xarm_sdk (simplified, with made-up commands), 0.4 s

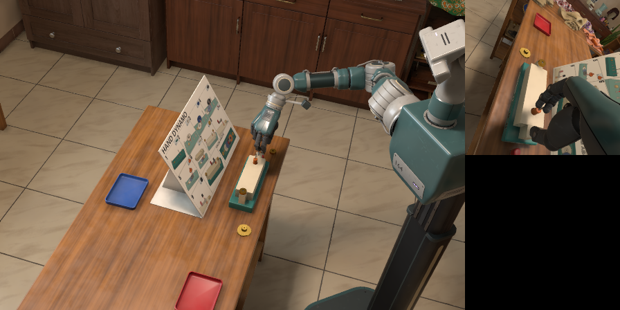R 254 -484 139, 1 -1 -100, 83 56 0, 30, tips 15 24 124, 24 69 125, 6 69 125, -10 40 66, -21 39 59. Base. Camera 983 747 1481, -31 -64 -70, -92 39 6
arm.set_servo_cartesian([253.9, -484.3, 139.5, 179.8, 0.5, 124.3])
arm.set_gripper_position(265)
arm.move_thumb(14.8, 24.2, 124.2)
arm.move_index(23.8, 69.3, 125.4)
arm.move_middle(5.9, 69.1, 125.0)
arm.move_ring(-10.1, 40.2, 65.7)
arm.move_little(-21.2, 38.6, 59.5)
base.move(0.0, 0.0, 0.0)

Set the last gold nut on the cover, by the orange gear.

arm.set_servo_cartesian([196.8, -536.9, 88.4, 180.4, 0.1, 149.2])
arm.move_thumb(14.9, 24.0, 124.2)
arm.move_index(23.8, 69.6, 125.4)
arm.move_middle(5.9, 68.7, 125.0)
arm.move_ring(-10.1, 40.2, 65.8)
arm.move_little(-20.9, 38.6, 59.6)
